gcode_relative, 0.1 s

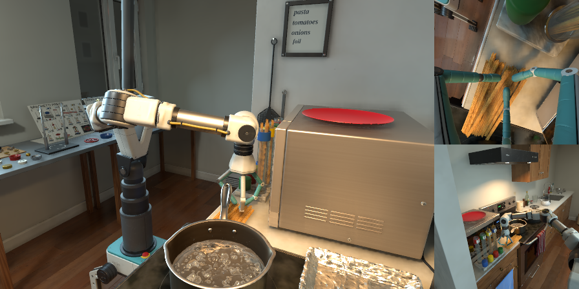R 675 -237 915, 0 0 -100, 99 -10 0, 25, tips 0 -19 167, 16 9 167, -16 10 167. Base. Camera 949 -994 1384, -41 86 -29, 90 44 2

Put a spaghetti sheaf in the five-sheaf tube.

G91 G1 X-0.1 Y0.2 Z-2.4 A0.0 B0.0 C0.0 S24.9
